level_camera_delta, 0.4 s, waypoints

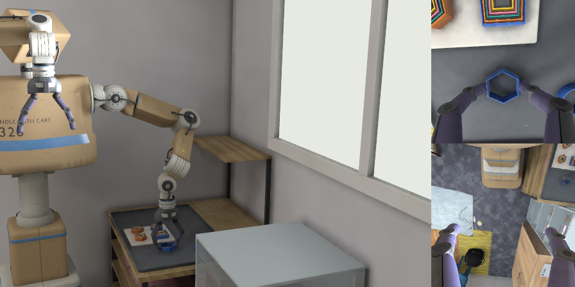R -487 268 1426, 0 100 0, 90 0 43, 126, tips 0 -74 146, 0 74 147. L -166 755 1710, 0 100 0, 94 0 35, 45, tips 0 30 146, 0 -31 147. Base. Camera 781, 0 21 98, 100 -1 0

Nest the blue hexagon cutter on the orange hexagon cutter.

R500500500500500500500 L481462513500500500484t500490498i500514497 B500500500
